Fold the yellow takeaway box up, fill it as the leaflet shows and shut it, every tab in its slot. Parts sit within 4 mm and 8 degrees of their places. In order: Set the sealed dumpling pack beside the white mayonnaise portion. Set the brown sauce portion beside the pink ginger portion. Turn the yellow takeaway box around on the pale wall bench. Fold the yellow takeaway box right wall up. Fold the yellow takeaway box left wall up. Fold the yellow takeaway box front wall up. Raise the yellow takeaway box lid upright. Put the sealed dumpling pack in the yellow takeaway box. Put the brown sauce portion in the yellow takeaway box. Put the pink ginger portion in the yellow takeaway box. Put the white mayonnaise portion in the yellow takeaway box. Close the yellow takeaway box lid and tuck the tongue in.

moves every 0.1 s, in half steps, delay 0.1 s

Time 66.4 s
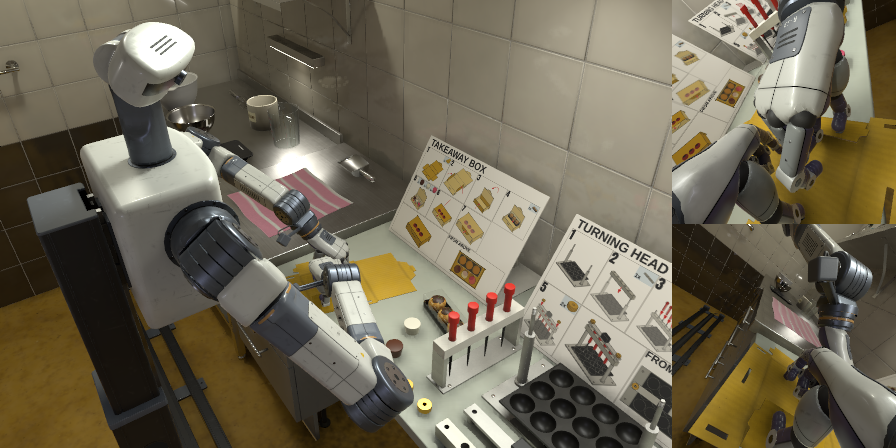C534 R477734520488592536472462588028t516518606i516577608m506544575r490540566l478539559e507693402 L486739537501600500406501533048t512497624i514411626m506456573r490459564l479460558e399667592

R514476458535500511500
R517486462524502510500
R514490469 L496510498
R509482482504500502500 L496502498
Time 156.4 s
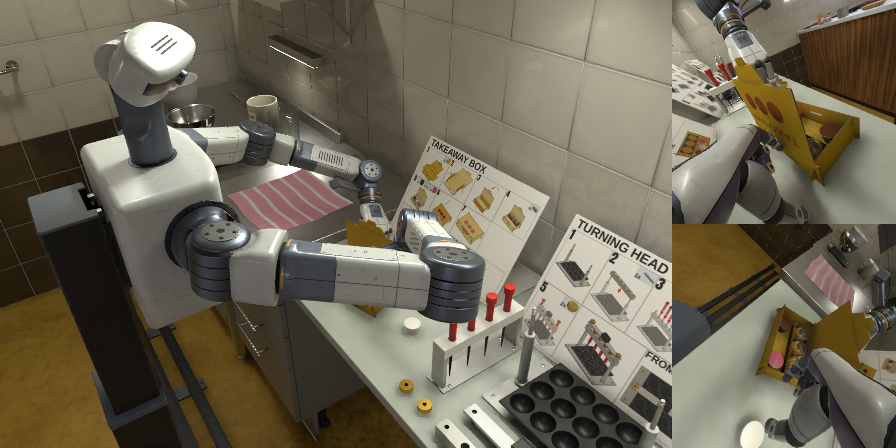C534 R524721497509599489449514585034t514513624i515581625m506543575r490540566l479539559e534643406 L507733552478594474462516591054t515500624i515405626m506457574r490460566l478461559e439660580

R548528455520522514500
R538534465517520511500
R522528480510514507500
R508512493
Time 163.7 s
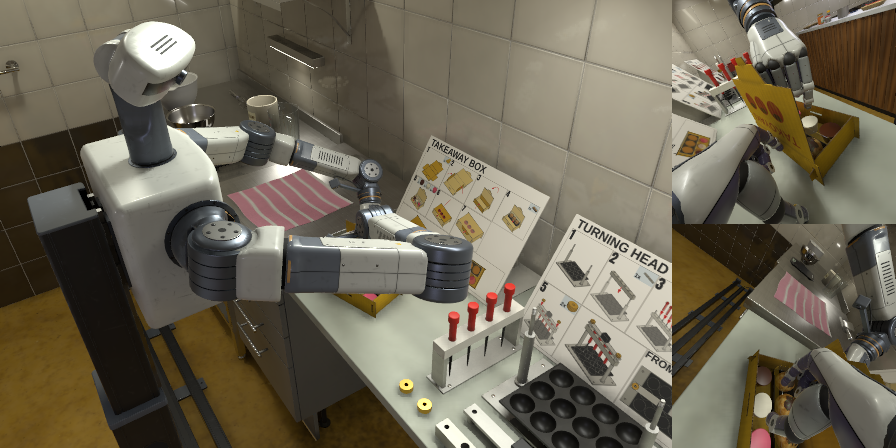C534 R498720522500600500460500592024t516519625i515574625m507544570r490540562l479540556e534646427 L507733552477594474462516591054t515500624i515405626m506457574r490460566l478461559e439660580

Rr500500502l500500502
Rr500500502l500500502
R500502496500502500500t500495500i500506500r500500502 L503494499
R502506474505514503500t500483500i500518500m500500501 L525464490500502500500
R505512446512526504500t500481500i500519500 L546434480500504500500
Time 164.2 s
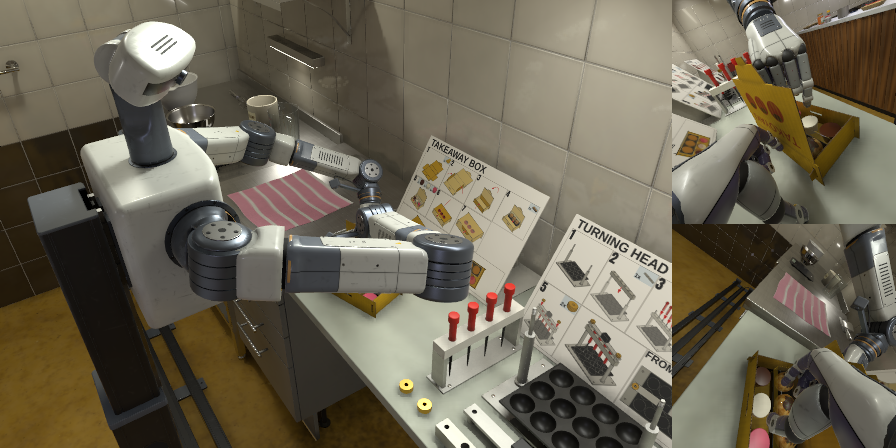C534 R498720522500600500460500592025t515519625i515575625m507544574r490541565l479539559e534646426 L507733552477594474462516591054t515500624i515405626m506457574r490460566l478461559e439660580

R507510425515534505500 L552426477502516496500e552462472
R507506416518536505500 L543436477502528492500e561466464
R505504420519536503500 L536448482503536490500
R505510424517534502500t500499500 L530456488503538490500
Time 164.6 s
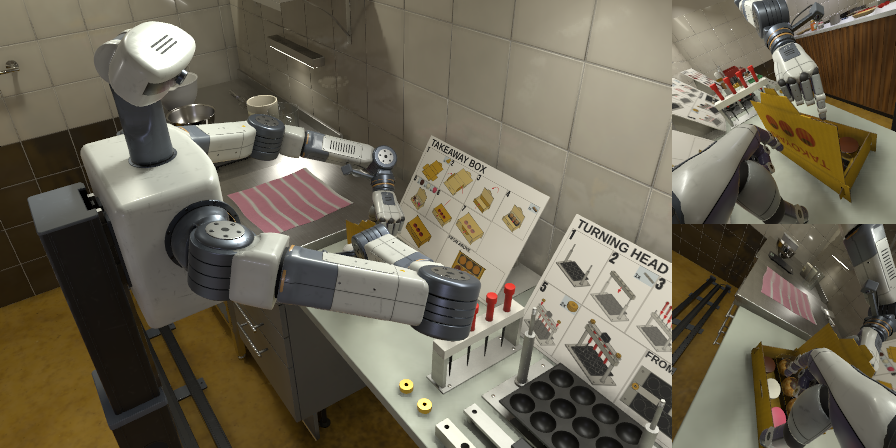C534 R500721508498599511483489598054t515500625i515594626m507544574r490541566l479539559e531654402 L516719548478595477475517595054t515500624i515405626m506457574r490460566l478461559e450653573

R504518430515534501500 L528462489500540491500
R504528439516534499500 L523468489500540491500
R503540454513528500500 L522478488500534491500
R502550470510518498500 L517490493501526494500
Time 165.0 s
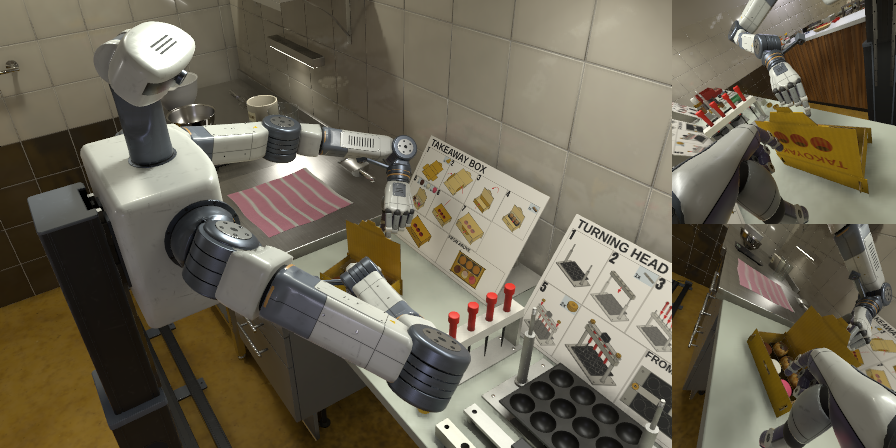C534 R500725495501598522505478597054t515499625i515594626m507544574r490541566l479539559e521664383 L522712547479596483501517599054t515500624i515405626m506457574r490460566l478461559e462650560

R501554480505512498500 L510498494500520496500e555508391
R501538489503508499500 L502500496499512497500e540510417
hold
hold
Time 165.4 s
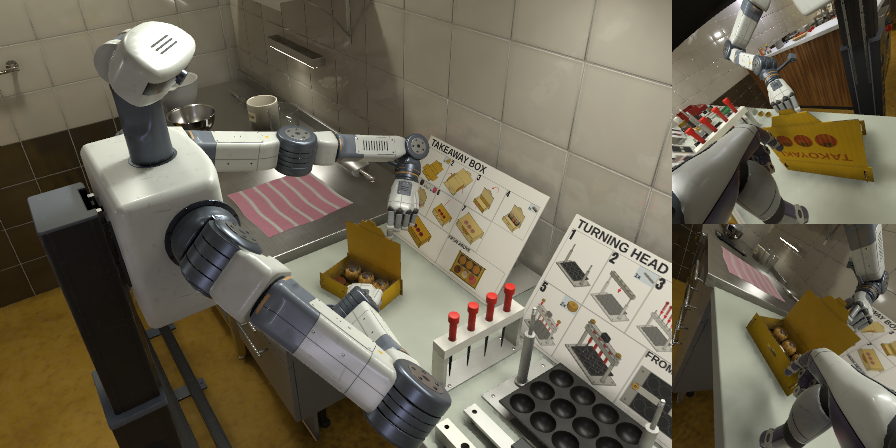C534 R501734492503597525513474596054t515499625i515594626m507544574r490541566l479539559e516670379 L523711546480597485513518598054t515500624i515405626m506457574r490460566l478461559e469652545

hold
hold
hold
R504500504 L501502494502502501500e482494540
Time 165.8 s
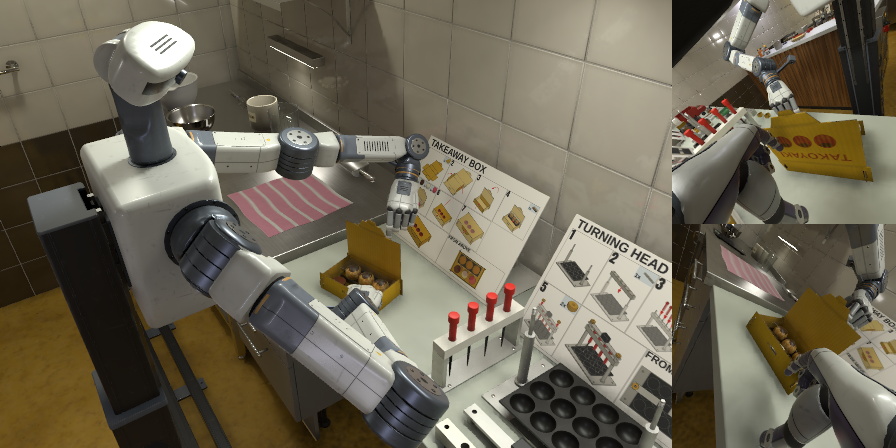C534 R501733492503597525513474596054t515499625i515594626m507544574r490541566l479539559e516670379 L523711546480597485513518598054t515500624i515405626m506457574r490460566l478461559e469652545

R509500509 L492502485502504501500e464488585
R510500512 L480500477501504498500e446486607
R506500510 L467504468e446490594
L464508464e453496570
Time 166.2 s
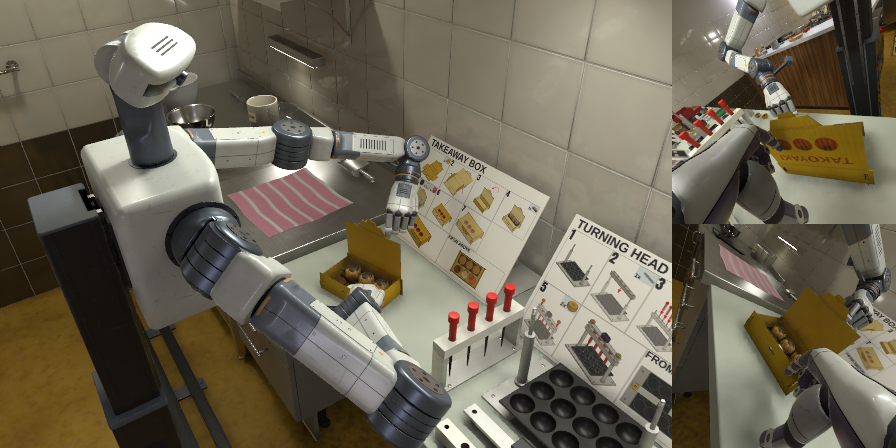C534 R502733494503597525513474596054t515499625i515594626m507544574r490541566l479539559e517670381 L521712543480597487516516597054t515500624i515405626m506457574r490460566l478461559e461649562

R500500500 L465514462e461502550
Ri500501500 L467522463e470508537
L470530467i500499499
Ri499502500 L472538470
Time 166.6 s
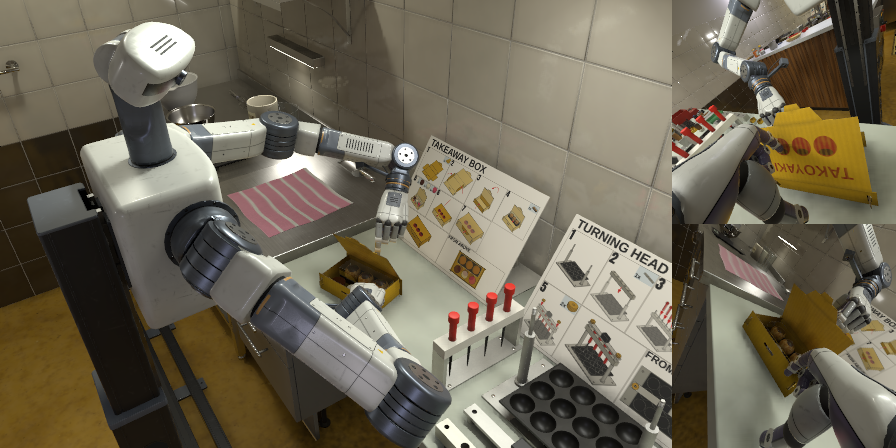C534 R502733494503597525513474596054t515499625i515593626m507544574r490541566l479539559e517670381 L515715535480597487515516597053t515500624i515407626m506457574r490460566l478461559e454650570

L476540477
Ri499502499 L480540481
Ri500503499 L487538487
L491534491i501498500
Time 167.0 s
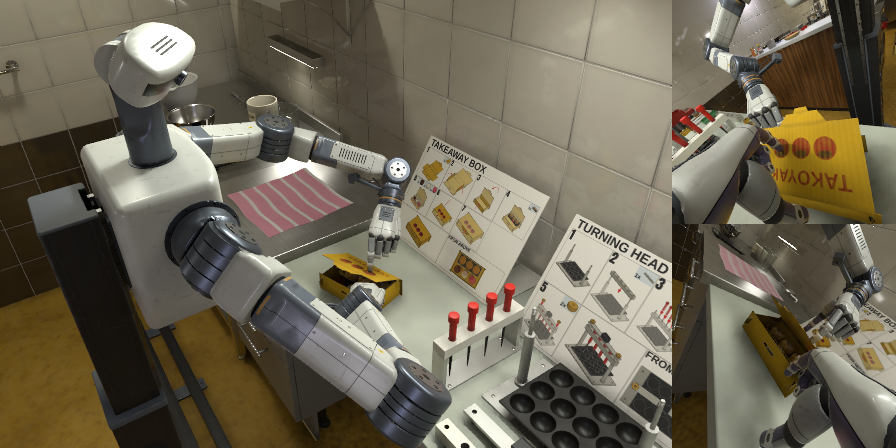C534 R502733494503597525513474596054t515499625i515593626m507544574r490541566l479539559e517670381 L510722531480597486515517597054t515500624i515406625m506457574r490460566l478461559e452655571

L496528494
L497522496
L499518497
L500512500
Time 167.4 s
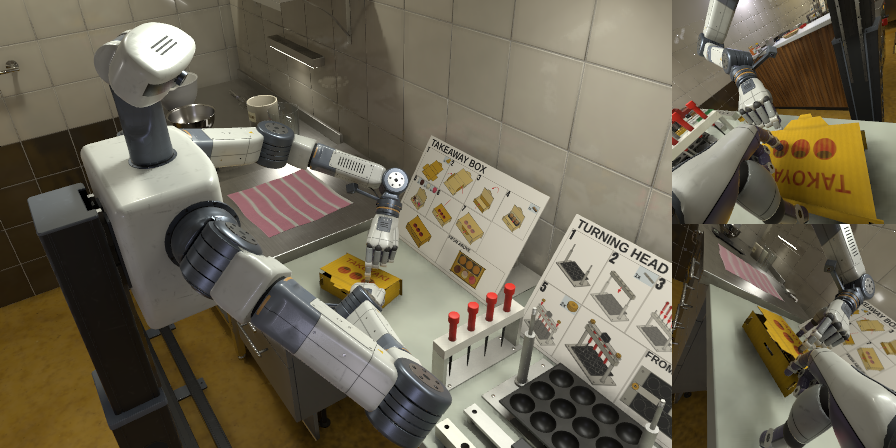C534 R502733494503597525513474596054t515499625i515594625m507544574r490541566l479539559e517670381 L509727530480597486515517597054t515500624i516405625m506457574r490460566l478461559e452657569

R500500500 L500510500
R497500496 Li499500500
R493500492i499503500 Li499501500
R482494482i499501500
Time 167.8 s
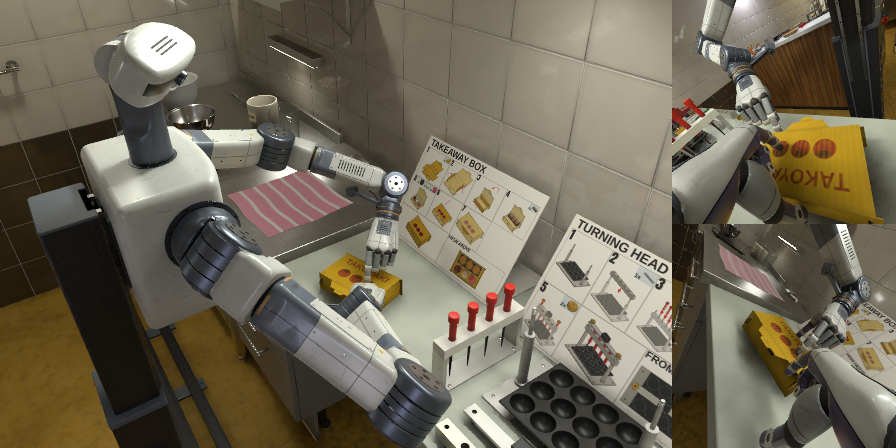C534 R502733494503597525513474596055t515499625i515595625m507544574r490541566l479539559e517670381 L509729530480597486515517597055t515500624i516405625m506457574r490460566l478461559e452658569

R475486474i500499500
R476464486504500500500 L500502500i500501501
R484448505510498498500i501499500 L500504500
R483450534521496497500 L500506500
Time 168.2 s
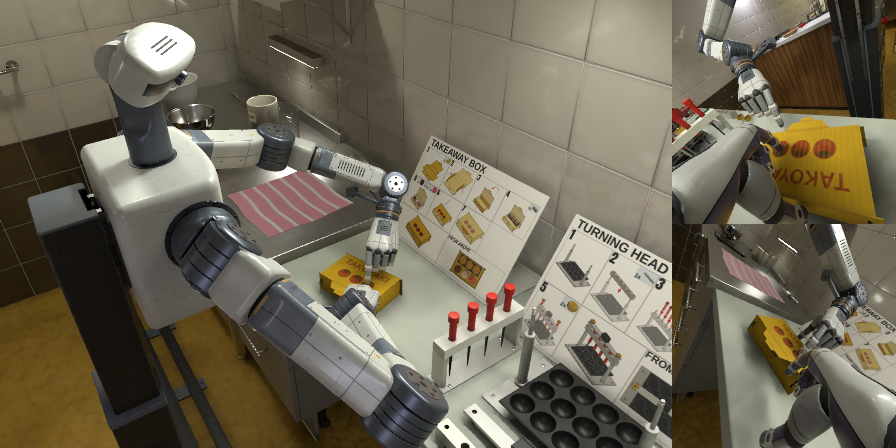C534 R498729490504596527513472595055t515499625i515595625m507544574r490541566l479539559e515669376 L509729530480597486515517597054t515500624i515405625m506457574r490460566l478461559e452658569

R481462555531494496500 L500508500
R474472565538494497500e476554517 Le504498497
R474474565538494497500 L500510500i500502500
R474474565539494497500 L498512499
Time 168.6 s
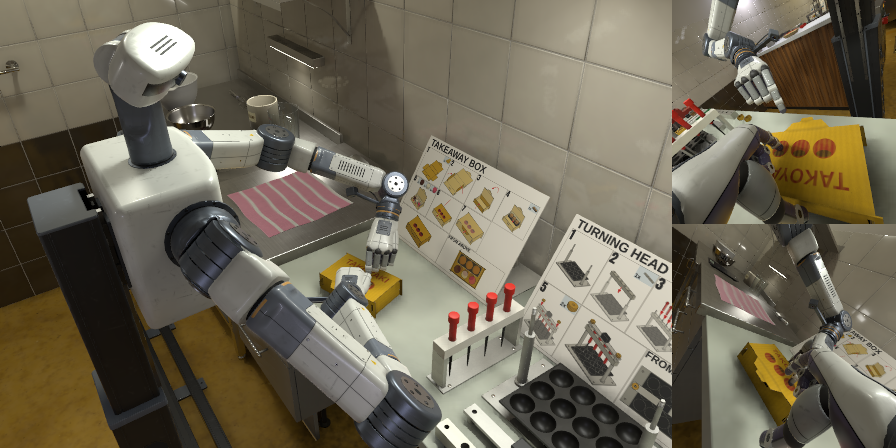C534 R494721501504589546508454588055t515499625i515595625m507544574r490541566l479539559e511677379 L509729530480597485515518597055t515500624i515405626m506457574r490460566l478461559e453658569

R475474568539494497500 L499512497i499503500
R476476566539494497500
R477478563537496498500
R486486540525498499500 Li499503500
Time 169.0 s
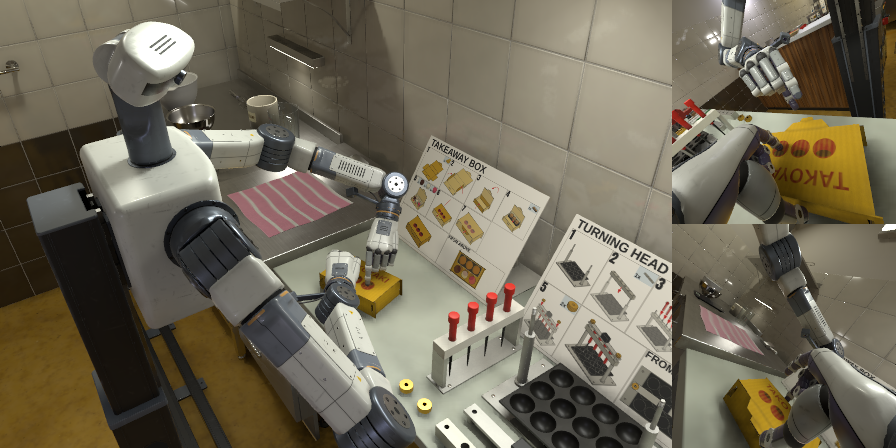C534 R489716513504576565504435576055t515499625i515595625m507544574r490541566l479539559e503688383 L509729530480597485515518597055t515500624i515405625m506457574r490460566l478461559e453658568

R495494518
R501498503503500499500 Li500504500
Li500504501
R503500499
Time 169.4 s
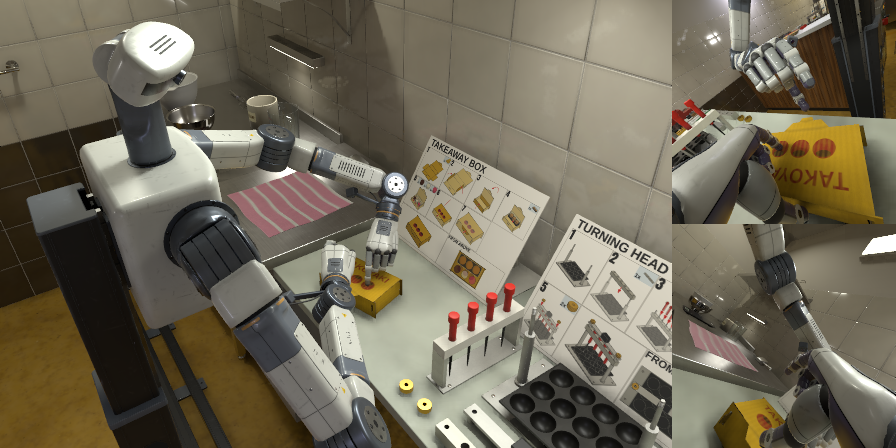C534 R487714519503568573503427568055t515499625i515595625m507544574r490541566l479539559e496696386 L509729530480597485515519597055t515500624i515405625m506457574r490460566l478461559e453658568

Li499504501
L500512500
R504500500 Li499505501
hold
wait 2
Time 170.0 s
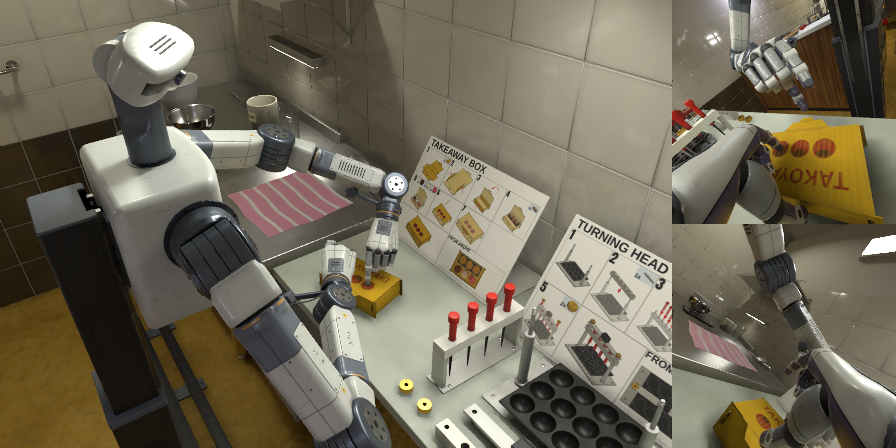C534 R487714519503568573503427568055t515499625i515595625m507544574r490541566l479539559e496696386 L509729530480597484515519597055t515500624i515405625m506457574r490460566l478461559e453658568

R510516507 Li500506501
R514530512500498500500
R512542511
R506540505
R502538501
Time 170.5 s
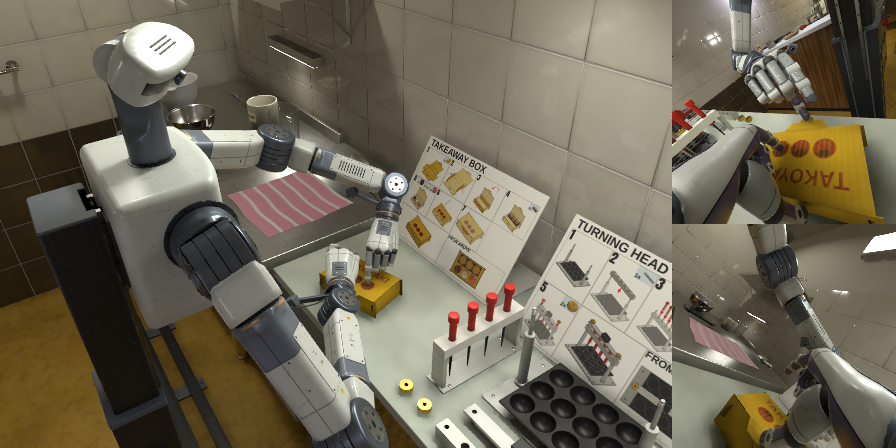C534 R489719521503568573503427568054t515500625i515595625m507544574r490541566l479539559e494698387 L509729530480597484515519597054t515500624i515405625m506457574r490460566l478461559e453658568

R504534502
R505532507497500501500 Li499506500
R506530510496500500500t501497499
R510528512493500501500t500498499
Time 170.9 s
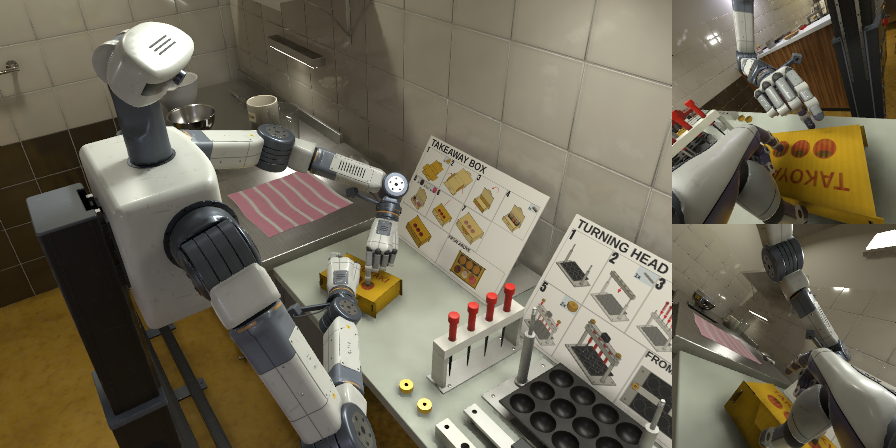C534 R490725521503569572503427569054t515500625i515595625m507544574r490541566l479539559e491701389 L509729530480597484515519597054t515500624i515405625m506457574r490460566l478461559e453658568

R510526512491500500500
R512520513493500501500t499499500
R508514511494500499500 Li500507501
R505506507498500499500t499501500
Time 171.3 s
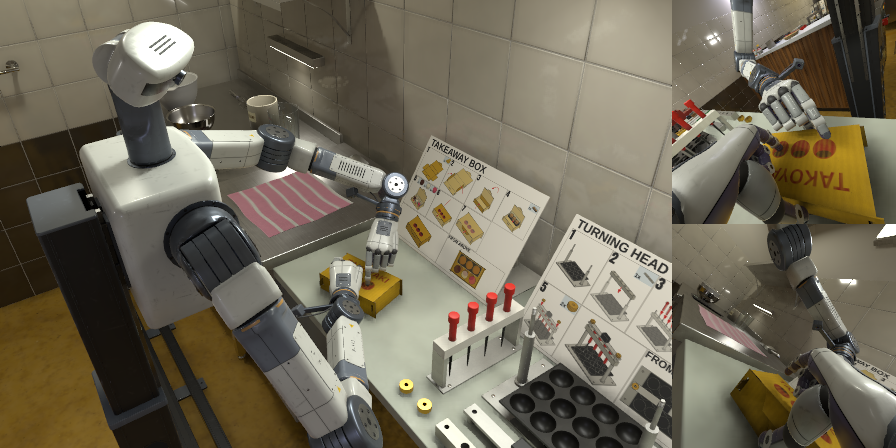C534 R491730523503572569503431572057t516497624i515595625m507544574r490541566l479539559e495700392 L509729530480597484515519597054t515500624i515405625m506457574r490460566l478461559e453658568

R504500502504500500500
R502496496515500501500t499502500
R502494492525500499500t498503501 Li499507502
R501492489530500499500
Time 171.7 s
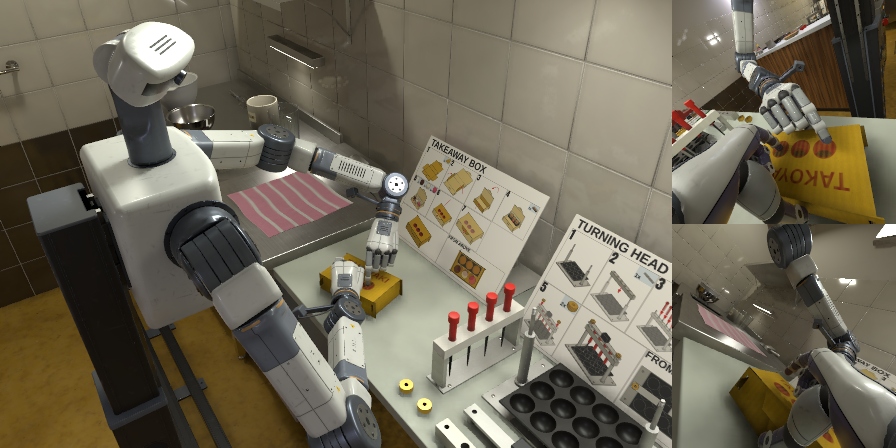C534 R491730523503570571503429570057t516497624i515595625m507544574r490541566l479539559e491702391 L509729530480597484515519597054t515500624i515405625m506457574r490460566l478461559e453658568

R502492487530500499500t498504501
R503492490523500498500t498505501
R503492495516500499500t498506501
R503490499t498507501
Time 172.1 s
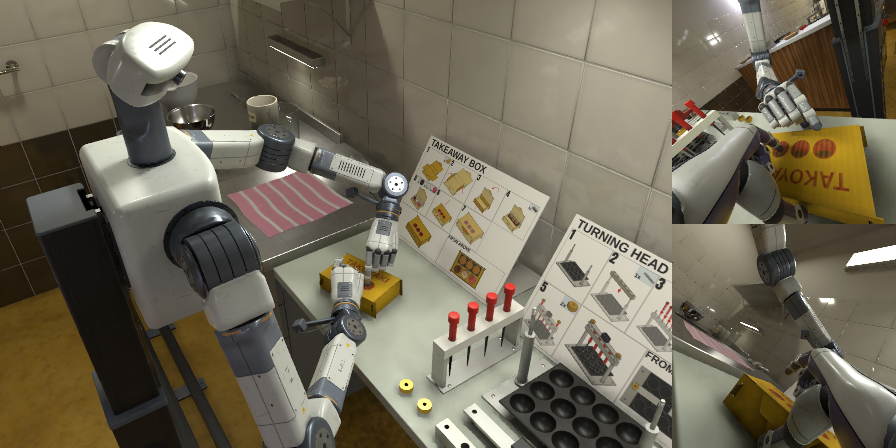C534 R491728521503556583502417556058t515496624i515595625m507544574r490541566l479539559e473709390 L509729530480597484515519597054t515500624i515406626m506457574r490460566l478461559e453658568

R504490502t498508501 Li500507500
R504488502t498510501
R502490501
R502488501t499508500
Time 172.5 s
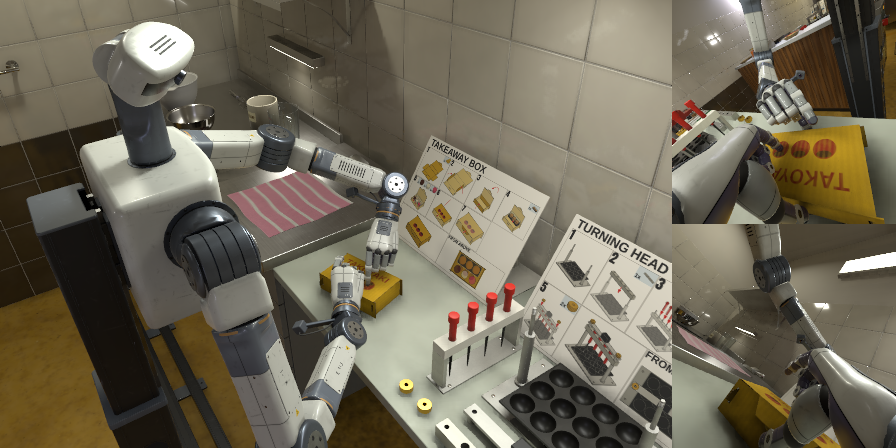C534 R491726521503553585502415553056t515498624i515595625m507544574r490541566l479539559e472709390 L509729530480597484515519597054t515500624i515406625m506457574r490460566l478461559e453658568

R504488502t498507500
R504486502503500499500
R504486502
R504486500505500498500
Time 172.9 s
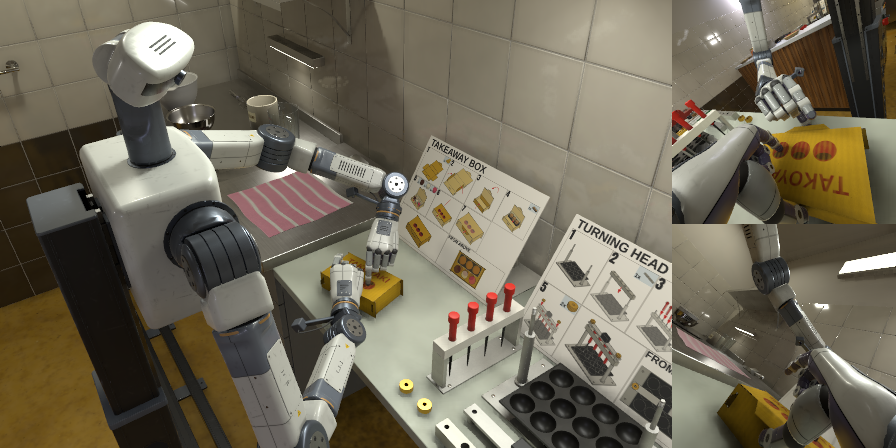C534 R491724521503552585502415552054t516500624i515595625m507544574r490541566l479539559e472709389 L509729530480597484515519597054t515501624i515407625m506457574r490460566l478461559e453658568

R504488500t496505500 Li500505501
R504492502503500499500
R504494502
Rt497501501 Li501505501
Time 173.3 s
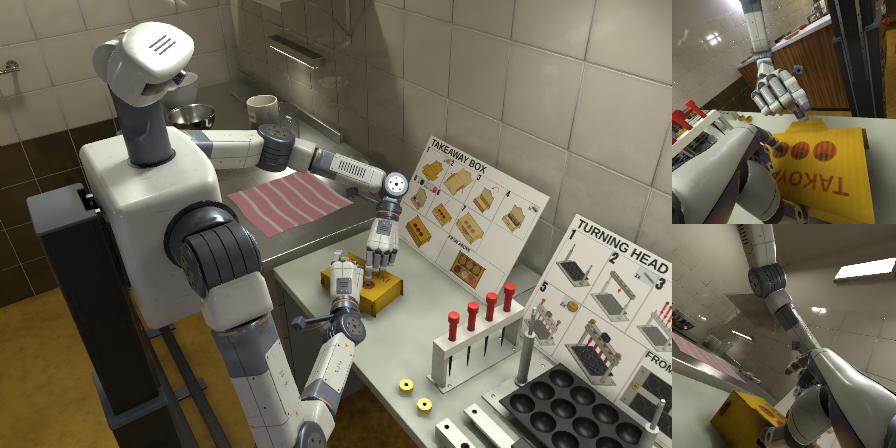C534 R491721521504550586502414550051t515503624i515595625m507544574r490541566l479539559e471709389 L509729530480597484515519597054t515501624i514407625m506457574r490460566l478461559e453658568

Rt497500501
Li501505501
Rt498500500
R501504503t499500500
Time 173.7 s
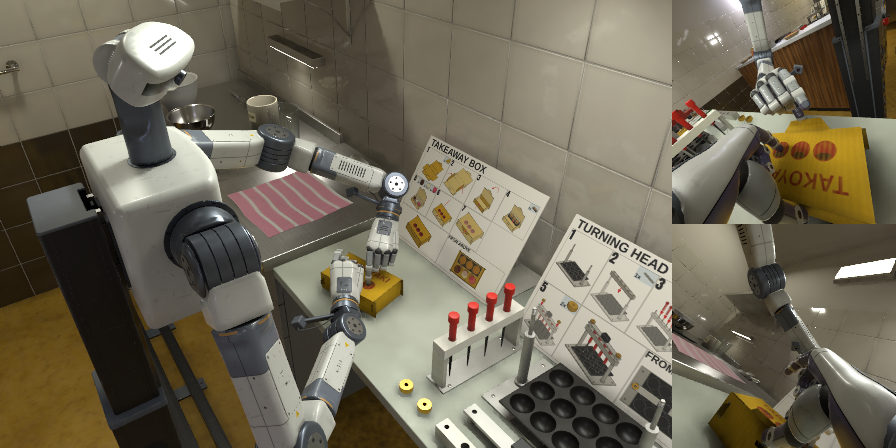C534 R491721521504550586502414550053t514501625i515595625m507544574r490541566l479539559e471709389 L510729530480597484515519597054t515501624i515406626m506457574r490460566l478461559e453658568

R499508502496500500500
R496512503488500501500
R495516502483500503500t500500499 Li500504501
R492518498479500503500 L497510501
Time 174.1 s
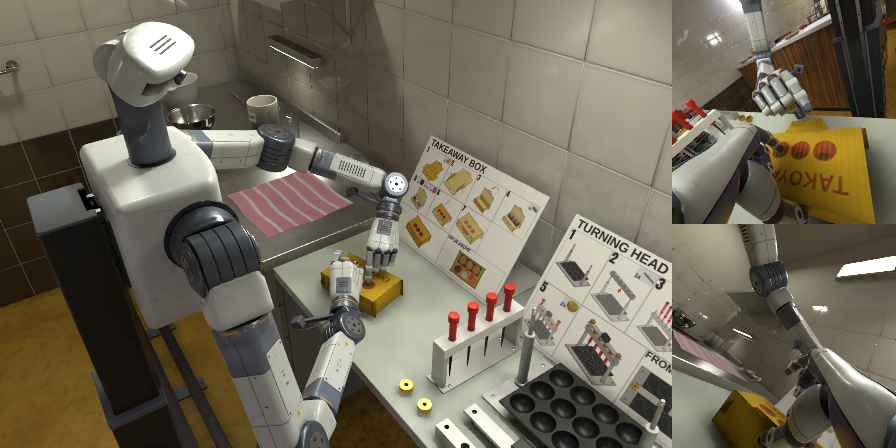C534 R491722521504554584502416554054t513500625i515595625m507544574r490541566l479539559e475708388 L510729530480597484515519597054t515501624i515406626m506457574r490460566l478461559e453658568

R486518493477500502500t501499499
R482510487476500499500t502499500 L498508499i501504500
R479498483478498500500 L498506499
R481482484 L498504499
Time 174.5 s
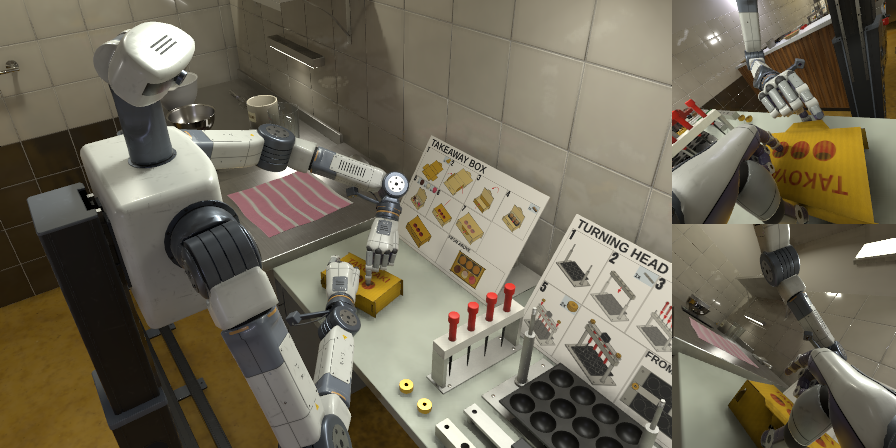C534 R488725519503566575503425566054t514500624i515595625m507544574r490541566l479539559e487701385 L509729530480597485515519597054t515501624i515406625m506457574r490460566l478461559e452658569

R488470487495500502500 L497502501
R498462499
R505460507e544476506 Li501503501
R507474508
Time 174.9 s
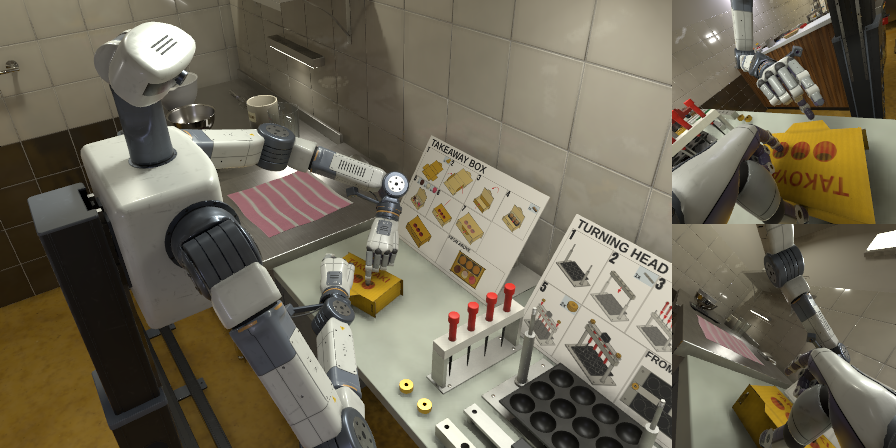C534 R486720517503569572503428569054t515500624i515595625m507544574r490541566l479539559e494697385 L509729530480597486515518597054t515501624i515407625m506457574r490460566l478461559e452658569

R504490504
L500504500i501502500
hold
Li500502500
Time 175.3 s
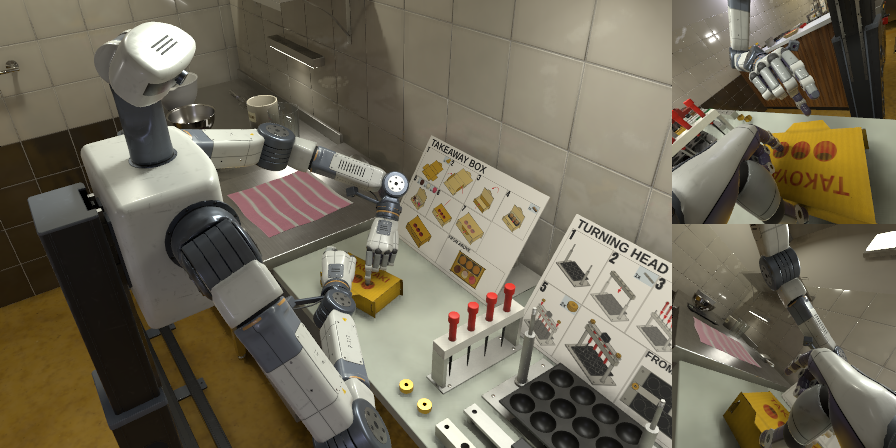C534 R487717518503570572503428569054t515500624i515595625m507544574r490541566l479539559e496696385 L509729530480597486515517597054t515501624i515407626m506457574r490460566l478461559e452658569

R500500500
hold
hold
R497500501 Li500501501
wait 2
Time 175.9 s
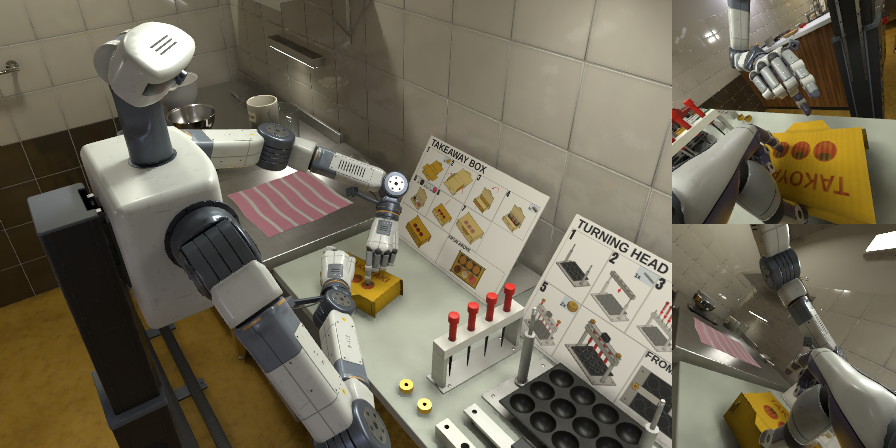C534 R486717518503569572503428569054t515500624i515595625m507544574r490541566l479539559e496696385 L509729530480597486515517597054t515501624i515407626m506457574r490460566l478461559e452658569

Li500501500
hold
R506502505 L500504500
R515506519500504500500 L502506501500502500500
R519516525 L502506501500504500500
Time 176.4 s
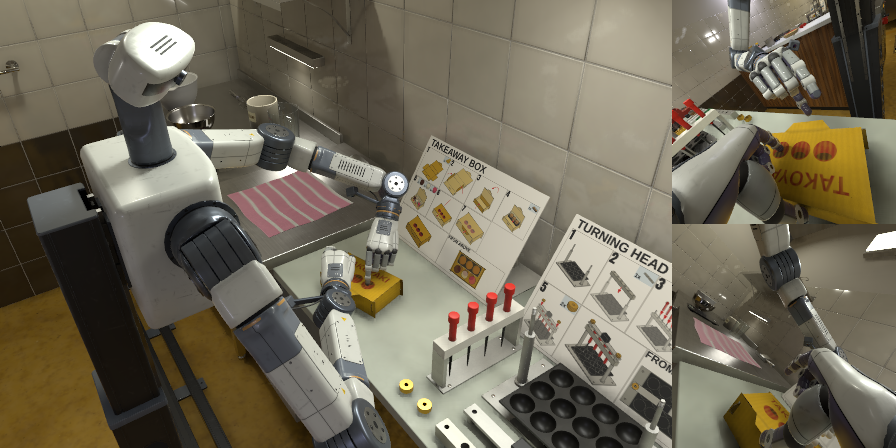C534 R487718519503569572504428569054t515500624i515595625m507544574r490541566l479539559e496696387 L509729530480597486516518597054t515501624i515406626m506457574r490460566l478461559e453658569

R515526519500504500500 Li500501500
R509530509
R504528504
R504522504
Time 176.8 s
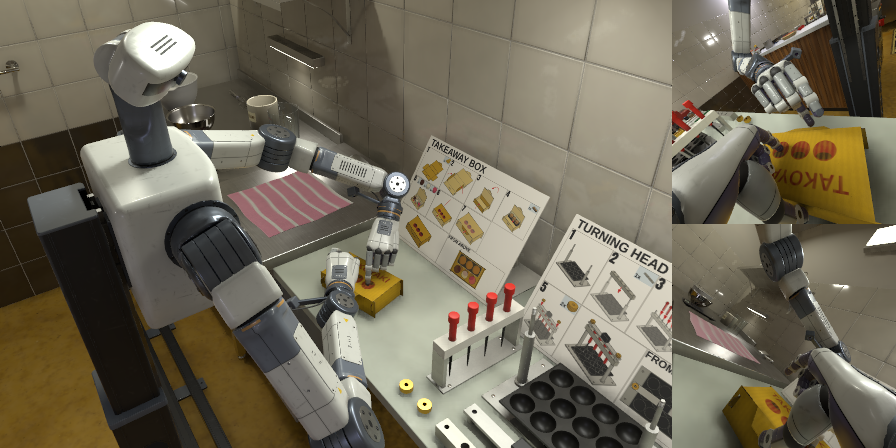C534 R489722522504569572505428569055t516499624i515595625m507544574r490541566l479539559e494699389 L510729530480597485517518597054t515501624i515406626m506457574r490460566l478461559e453658568

R504516504t499500500
R504512502 Li500500499
R504506502 L498502499
L498500499
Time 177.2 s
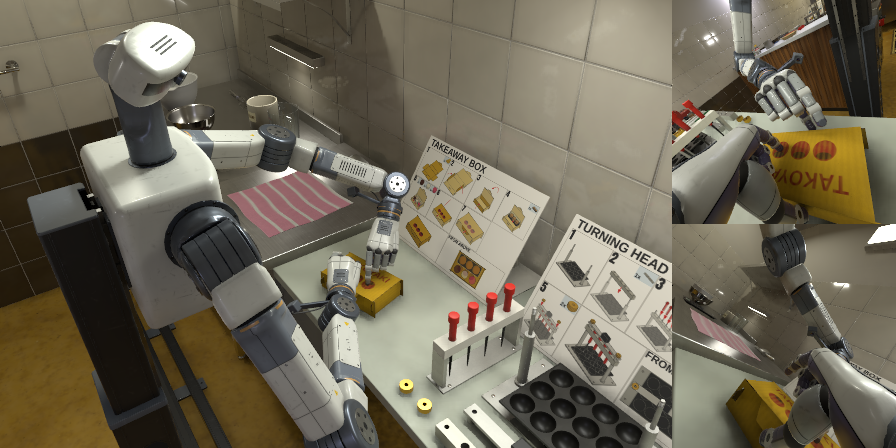C534 R490725522504570572505428569054t515500624i515595625m507544574r490541566l479539559e492701389 L509729530480597486517518597054t515501624i515406625m506457574r490460566l478461559e453658568

R503498504t499499500 L498498499
R503496504 L498496499i500500501
R503494504t498499500
R503496504
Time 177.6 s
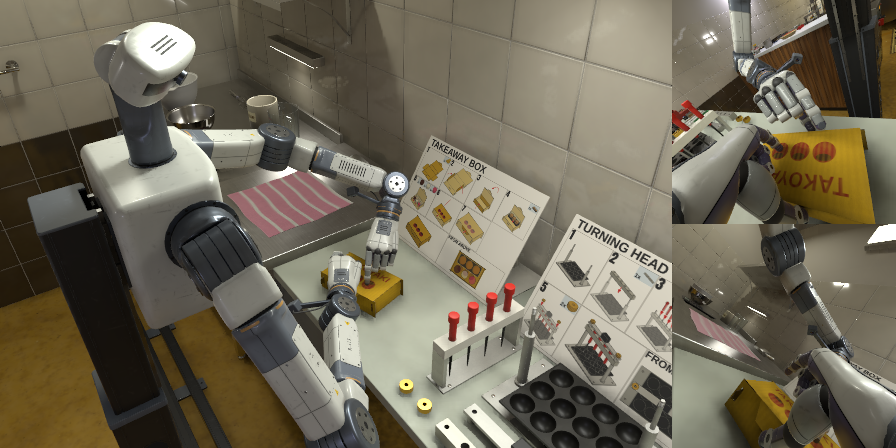C534 R490724523504570572505428569056t516498624i515595625m507544574r490541566l479539559e492700390 L509729530480597486517517597056t515502624i515406625m506457574r490460566l478461559e453658569

R503498504
R504498504
R504500504
Rt498502500 Lt501497501
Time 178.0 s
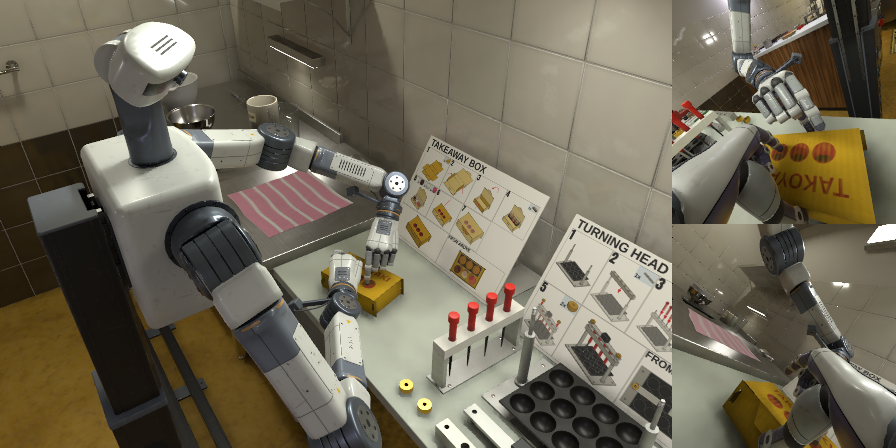C534 R491724524504570572505428569057t516497624i515595625m507544574r490541566l479539559e493700391 L509729530480597486517517597056t514502624i515406625m506457574r490460566l478461559e453658569

R503502504t498503501
R503502504 L501502498
R504502504t498504501 Lt502496500
Rt498504500 L498504499t501496501i500503501
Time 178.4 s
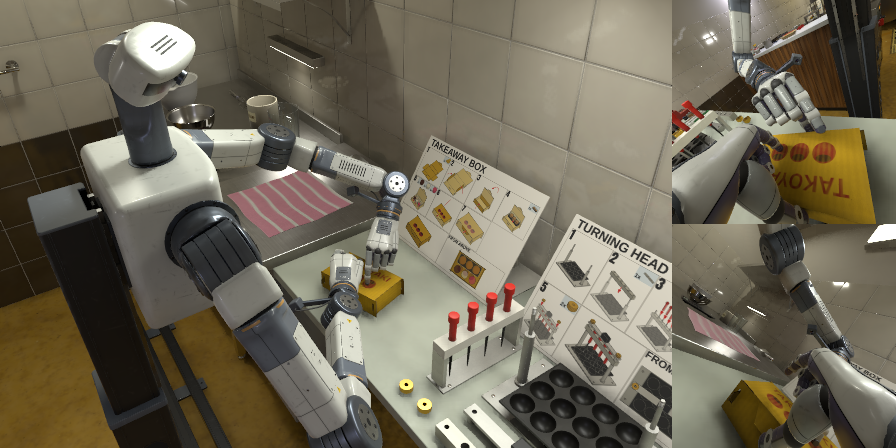C534 R492724524504569572505428569057t515497625i515595625m507544574r490541566l479539559e493700391 L509729530480597486517517597056t515502624i515406625m506457574r490460566l478461559e453658568

R504502502t498504500 L498506499t501491501i501509501m500500498r500500498l501499498
Rt498504500 L498508499t501487501i501512501m500500497r500500497
R501502503t498504500 L498510499t501485501i501514500m500500497l501499497
L498514499t501483501i500516500m500500497r500500497
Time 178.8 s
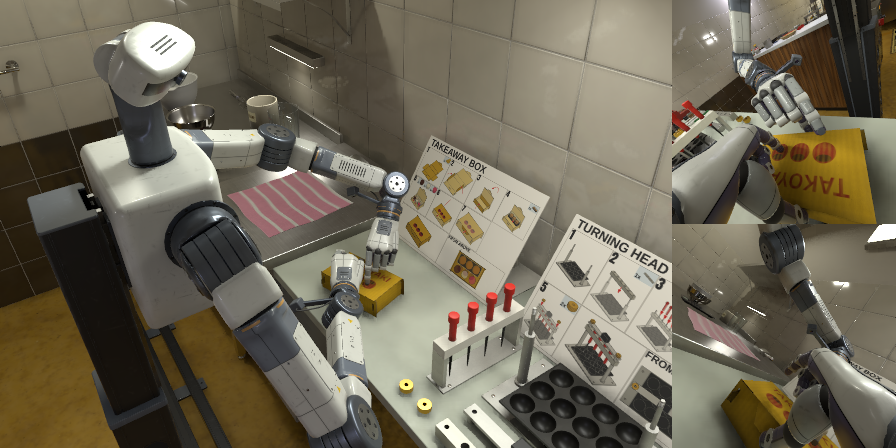C534 R492725524504569572505428569055t515499624i515595625m507544574r490541566l479539559e493701391 L509729530480597486517518597053t514501624i515408626m506457571r490460563l479460557e453658568

R503500504 L498516499502500501500t501486501i500513500m500500497r500500497l500500498
R505500503 Lt501490501i500508501m500500497l500500498
R506500505 Lt501493501i500505501m500500497r500500497l500500498
R508500506 Lt501496501i500503501m500500497l500499498
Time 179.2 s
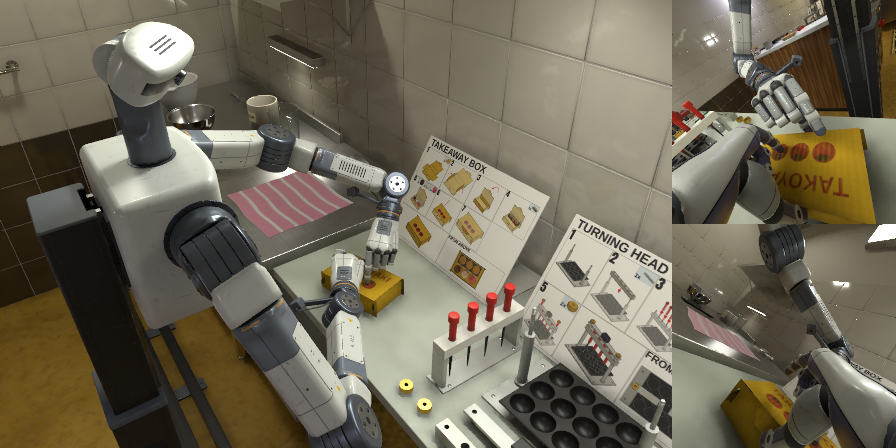C534 R492725525504569572505428569055t514499624i515595625m507544574r490541566l479539559e493701392 L509729530480597485517518597053t514501625i515408626m506457568r490460561l479460555e453658568

R507500508 Lt501497500i500502500m500499498r500499498
R510500507 Lm500499500r500498500
R509502509t498506500 Lt501492501i500506501
R509502509t498506501 Lt501493501m500500499r499499499
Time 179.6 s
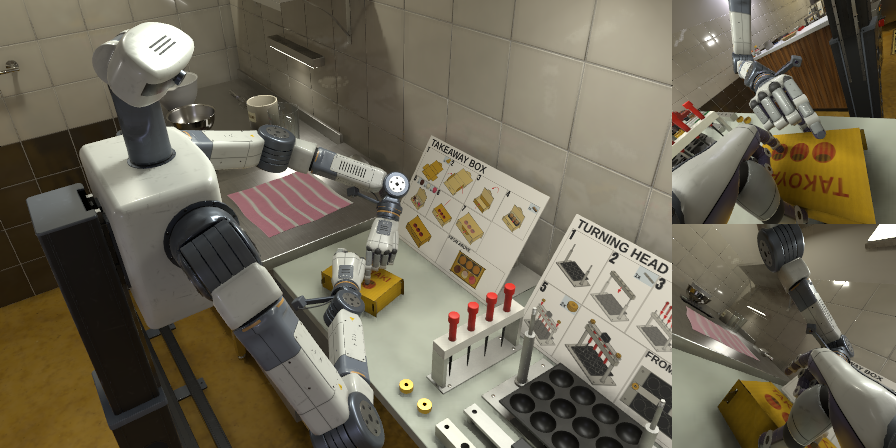C534 R493725526504570572505428569057t516497624i515595625m507544574r490541566l479539559e494700393 L509729530480597485517519597054t514502624i515408625m506456566r490459559l479459553e453659568

Rt497508501 L498516499t501495501i500503501m500500499
R505502503 Lt501496501i500502500m500501500r500500499
R501502498t496510501 Lt501493501i500505500m500500501
R497502496 Lt501491501i500507500m500500499l500500499
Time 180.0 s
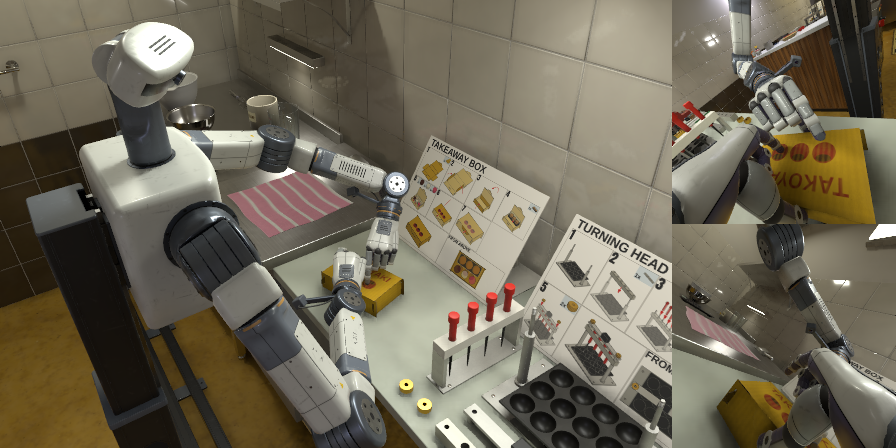C534 R493725526504570571505428570057t516497624i515595625m507544574r490541566l479539559e495700393 L509729530480597485517519597054t514501625i515409626m506456566r490458558l479459553e453659568

R495500493t496509501 Lm500499498r500499498
R493498492 L498514499t501493501i500506501
R490498488 L498510499t501495501i500504501r499500500
R486496484 L498508499t501496500i500503500m500501502r500501502l501500501
